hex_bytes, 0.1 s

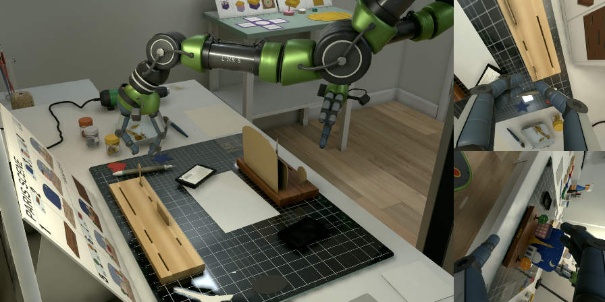R 247 532 1097, -33 54 -77, -9 -83 -55, 99, tips 0 -59 146, 12 57 146, -12 57 147. L -185 513 969, 1 100 0, -100 1 1, 21, tips 0 19 146, 12 -19 146, -12 -19 147. Base. Camera 634, 0 47 88, 100 0 0

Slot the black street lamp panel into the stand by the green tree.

80080080080080080035B8008008008008008008008008008087FF80180A80B81AD5A800800800800800800800800800800800800
